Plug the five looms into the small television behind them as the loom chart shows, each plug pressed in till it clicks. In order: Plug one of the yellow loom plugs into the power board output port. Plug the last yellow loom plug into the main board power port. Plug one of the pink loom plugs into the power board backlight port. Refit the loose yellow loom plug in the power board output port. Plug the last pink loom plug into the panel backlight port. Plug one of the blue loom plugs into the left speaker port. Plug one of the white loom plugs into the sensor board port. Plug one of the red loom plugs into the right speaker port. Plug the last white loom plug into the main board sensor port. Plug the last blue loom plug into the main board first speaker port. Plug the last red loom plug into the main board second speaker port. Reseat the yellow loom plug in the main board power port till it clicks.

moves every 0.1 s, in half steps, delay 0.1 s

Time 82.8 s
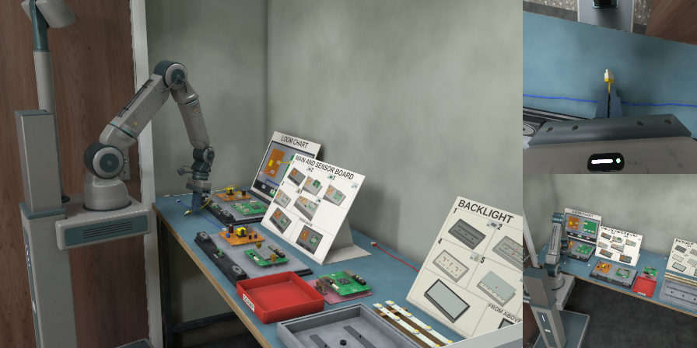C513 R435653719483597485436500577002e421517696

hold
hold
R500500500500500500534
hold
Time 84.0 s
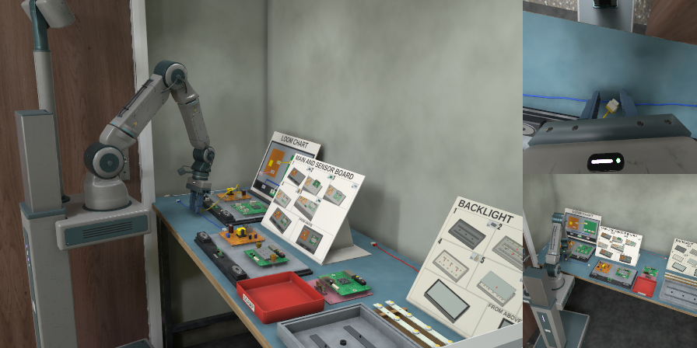C513 R435653719483597485436500577036e421517696

hold
hold
hold
hold
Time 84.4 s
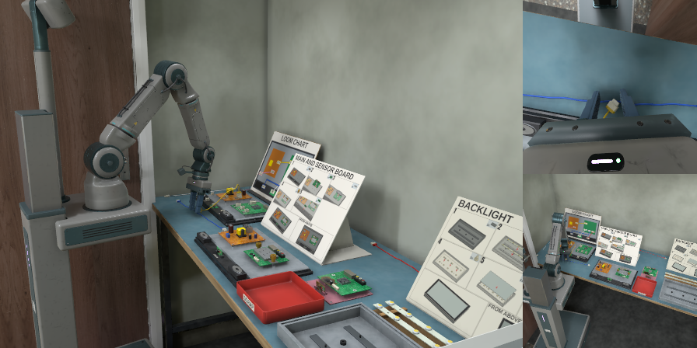C513 R435653719483597485436500577036e421517696

hold
hold
R500492500499504502500
R500486500498510503500
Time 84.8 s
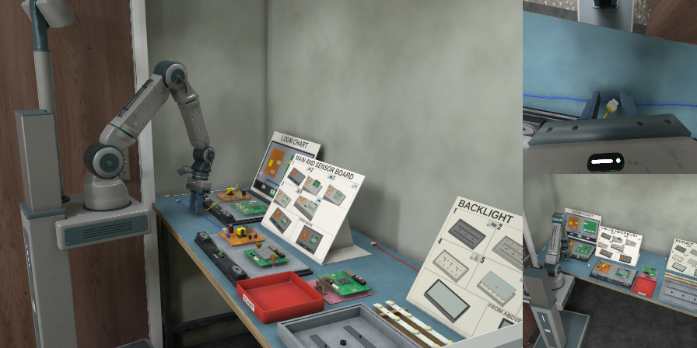C513 R435653719483597485436500577036e421517696

R502478504491520506500
R504476508486532510496
R510476514478546514500
R513480516470558516500
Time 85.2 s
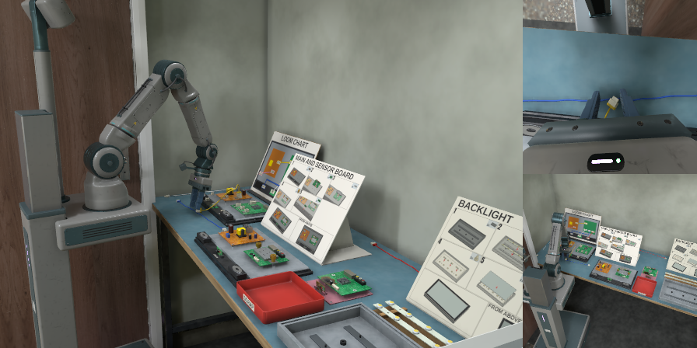C513 R436649719477596483447502585032e420517695

R514486522463564516500
R513492523460564517496
R511498519462554513500
R510502514469540511500
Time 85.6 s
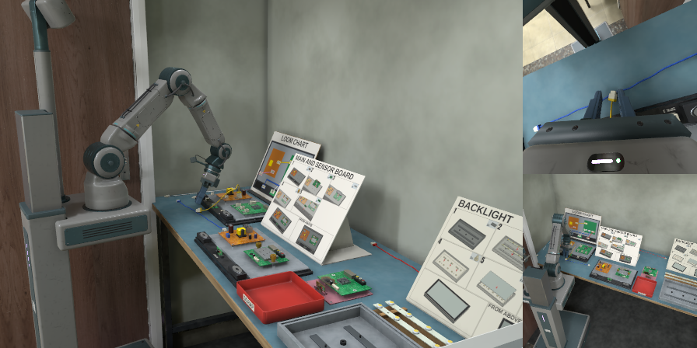C513 R438645723457587475486521597028e425524702

R506504509479524506500
R504506505488514504500
hold
hold
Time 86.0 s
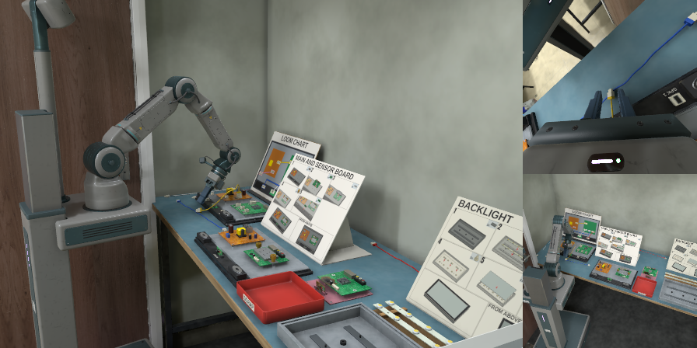C513 R440646726447580471505537593028e428532707

hold
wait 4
R499508497
R500518493
R502526489
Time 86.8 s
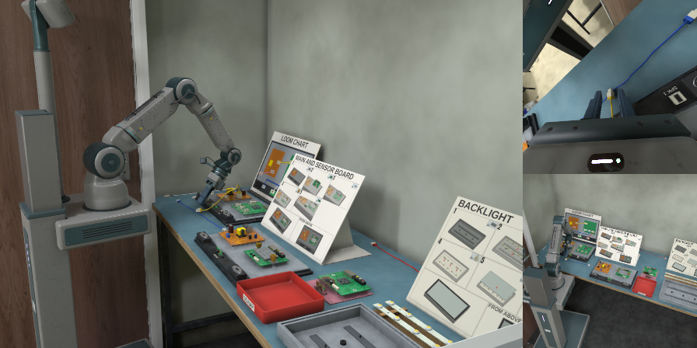C513 R440647726447579471505537593028e428532707

R502526489
R503522492
R502514494
hold
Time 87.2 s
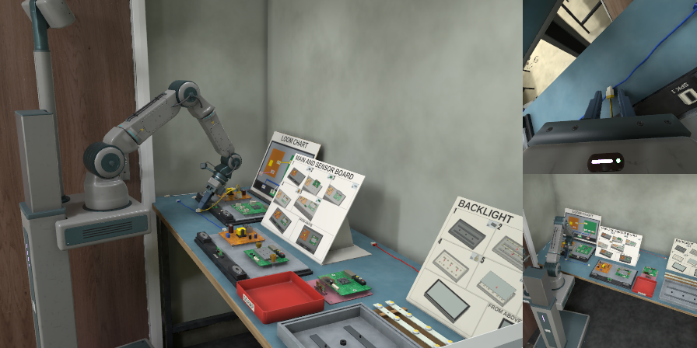C513 R440652724447579471505538593028e430535708

R501502498
hold
hold
R500500500500500500472
hold
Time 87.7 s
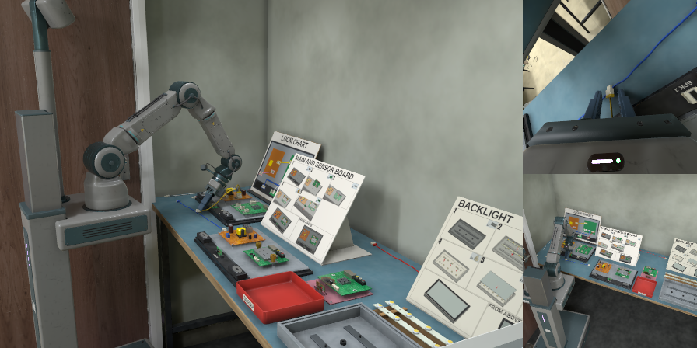C513 R441653723447579471505538593028e431536708

hold
hold
hold
hold
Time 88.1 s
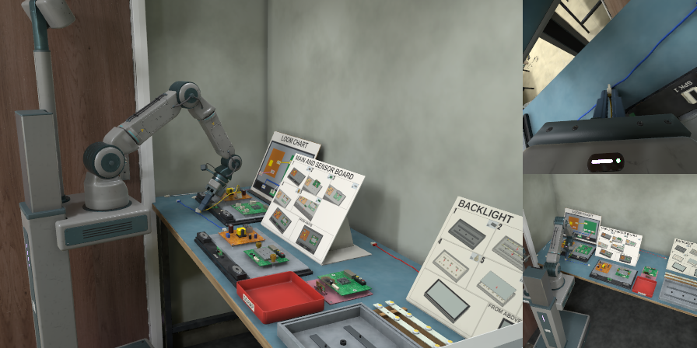C513 R441653723447579471505538593007e431536708

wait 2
R506492502504498493500
R515482503511496488500
R528466504518490476500
R540454505526486464500
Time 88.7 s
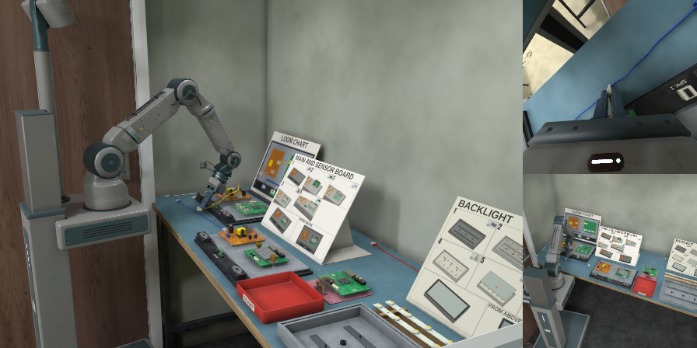C513 R443650724452584474505533594007e429533707

R554446509531480453500
R564446512534476446500
R577454515534474441500
R582464514532474437500
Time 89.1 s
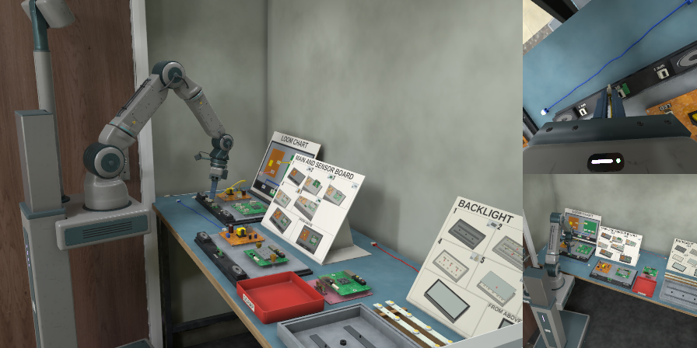C513 R454640726486599490498510600007e419517698

R587476514529474435500
R588484515527474434500
R588490515523474433500
R587494514521476432500
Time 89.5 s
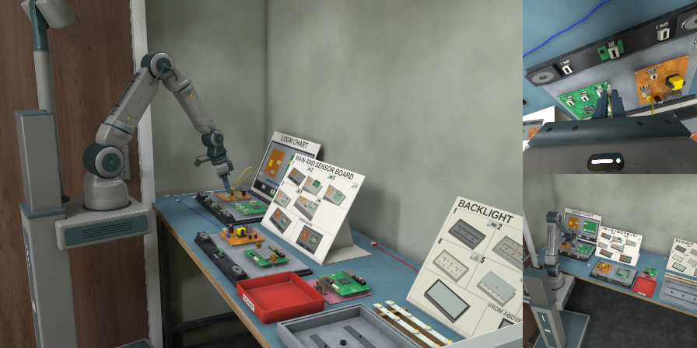C513 R472635729531594512479494598007e410509693

R581500515518478433500
R578504513514482435500
R565506510509486446500
R550508507506490458500
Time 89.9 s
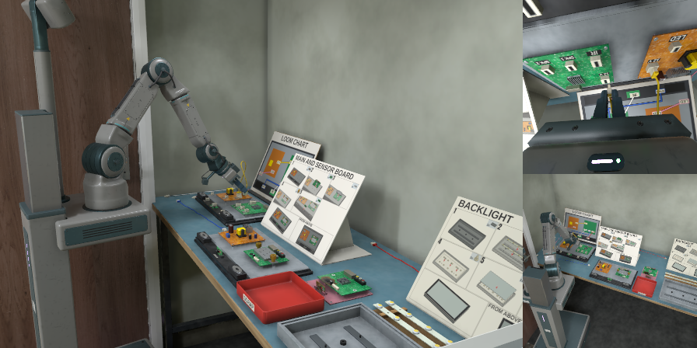C513 R488635732565570530462496592007e406516709

R532512502505494474500
R517512499502498487500
hold
R500502500
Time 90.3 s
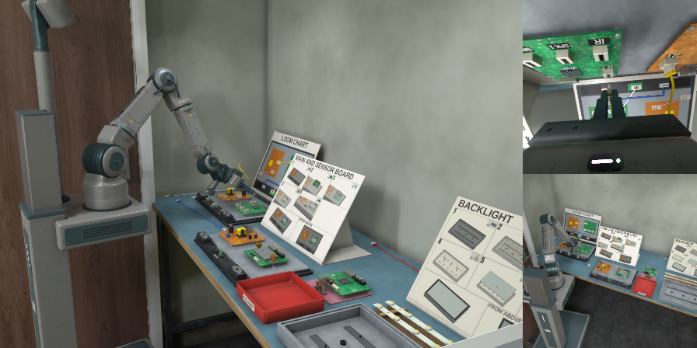C513 R494637733574558534458500591007e408526719

hold
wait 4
R500506500501500498500
R502510501
R502514501504500498500
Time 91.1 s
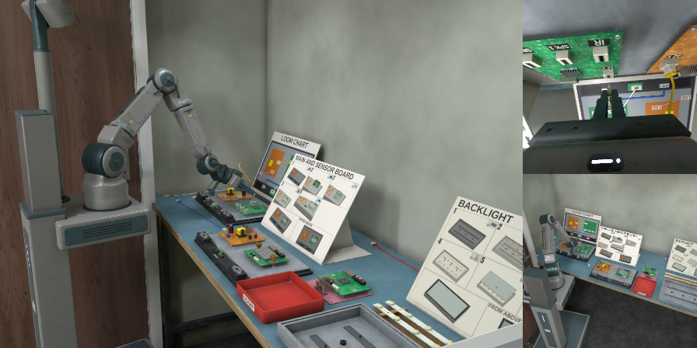C513 R494637733574558534458500591007e408526719

R500514500
R498514499
R500512500
R500512500
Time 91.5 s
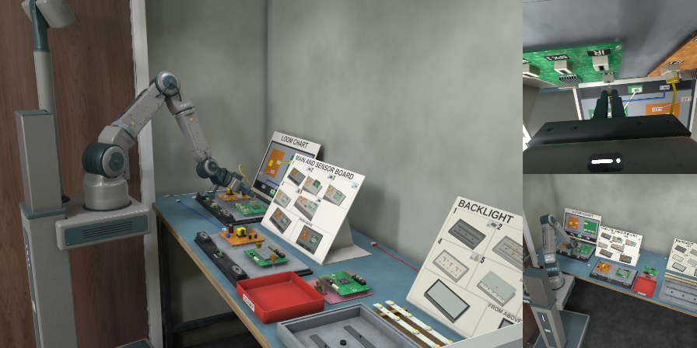C513 R494640733575556535458499591007e410529721

R501512498
R500516500
R500520500
R500526500
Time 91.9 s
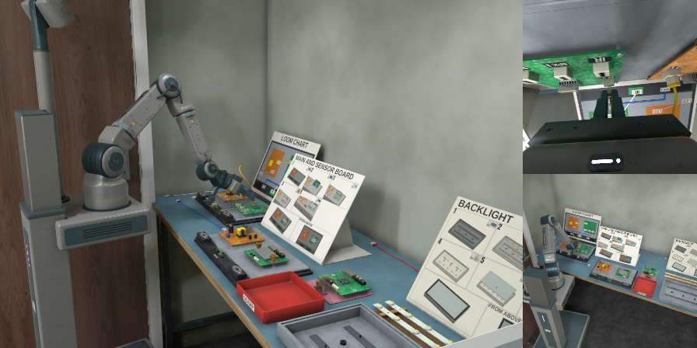C513 R494642733575555536458499591007e411531722

R500528500
R500522500
R500522500
hold
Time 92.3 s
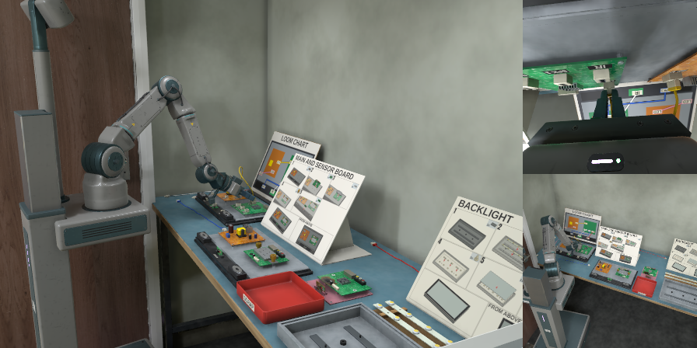C513 R494643733576554536458499591007e412533723

hold
R500512500
R500502500
hold
R500500500499498502510
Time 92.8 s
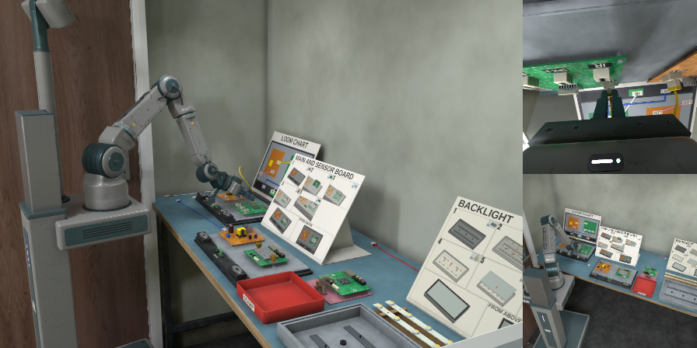C513 R494643733575556536458499591007e412532722

R500500500500498500507
hold
hold
hold
hold
